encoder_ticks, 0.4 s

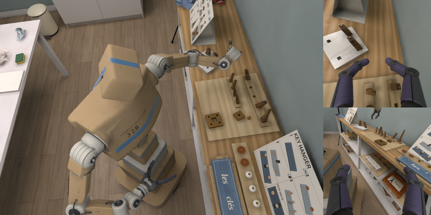R joints 2 44 -23 116 -53 10 107, 270 -94 124, 11 94 -33, 98 -5 19, 126, tips 0 -74 146, 0 74 147. L joints 12 56 1 76 58 -105 147, 250 775 173, -22 62 -75, 77 58 26, 38, tips 0 28 146, 0 -27 147. Torso joints 543. Base. Camera 557 -328 1381, -35 38 -86, 83 55 -9
2070,2547,1783,3369,1442,2158,3269,126,0,-74,146,0,74,147,2188,2683,2058,2913,2703,857,3723,38,0,28,146,0,-27,147,543,0,0,2048

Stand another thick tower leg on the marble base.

2064,2548,1784,3378,1445,2154,3269,126,0,-74,146,0,74,147,2178,2683,2069,2918,2708,858,3716,38,0,28,146,0,-28,147,543,55,-23,1988
